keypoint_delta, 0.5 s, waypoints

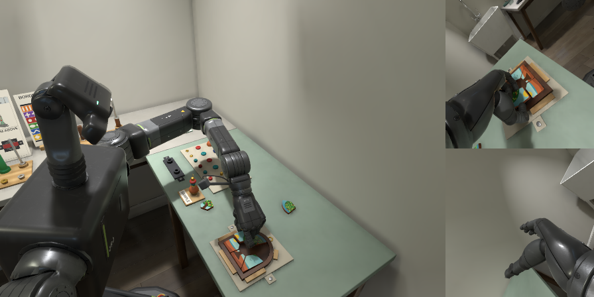R 114 419 121, 51 -9 85, 86 0 -52, 96, tips 15 -12 123, 21 106 124, 4 106 125, -13 107 122, -28 104 102. L 49 655 494, 0 100 0, -36 0 93, 19, tips 17 -23 107, 17 -69 108, 6 -44 63, -10 -43 55, -22 -42 51. Base. Camera 678, -1 56 83, 100 2 0

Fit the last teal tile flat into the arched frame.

R500500500500500500500500500 L500511501506500486495500514t500496498i501505498m500500500r500500500l501500501
